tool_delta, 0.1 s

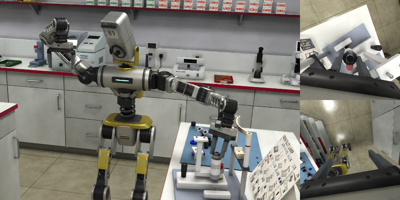R -433 363 1807, 0 100 0, -98 0 18, 110. L 315 642 1433, -19 97 -18, -70 -1 71, 40. Base. Camera 846, 1 28 96, 100 -4 0

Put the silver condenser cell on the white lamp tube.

R500500500 L499500504500500500460 B500500500
